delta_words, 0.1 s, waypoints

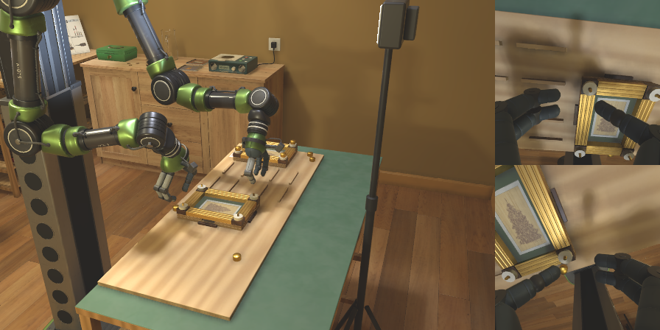R -208 656 1185, 0 100 1, -59 0 -81, 42, tips 0 -30 129, 12 29 131, -12 29 130. L 17 657 1284, 0 100 0, -36 0 -93, 42, tips 0 30 129, 12 -29 131, -12 -29 131. Camera 1572, -1 43 90, 100 1 0

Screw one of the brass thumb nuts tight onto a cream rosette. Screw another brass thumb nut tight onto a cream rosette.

R left 2 up 1 near 5 cw 1 close 1t500500500i500500500m500500500 L right 3 up 1 away 7 tipaway 0t500500500i500500500m500500500
